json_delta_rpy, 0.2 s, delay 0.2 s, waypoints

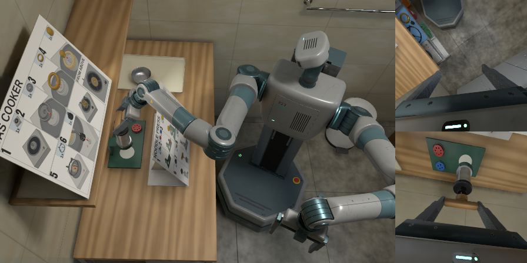R 487 -656 285, 25 -51 -82, 89 45 0, 99. L 647 161 346, 0 0 -100, 0 100 0, 128. Base. Camera 1101 -14 1505, -50 -22 -84, -45 89 4

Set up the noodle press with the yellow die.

{"right": {"position": {"x": 0.3, "y": 0.7, "z": 4.5}, "rotation": {"roll": 0.4, "pitch": 0.0, "yaw": 0.1}, "grip": 0.71}, "left": {"position": {"x": -0.8, "y": 0.7, "z": 0.7}, "rotation": {"roll": -0.1, "pitch": -0.1, "yaw": 0.0}}, "base": {"forward": 0.0, "left": 0.1, "turn_left": 0.0}}
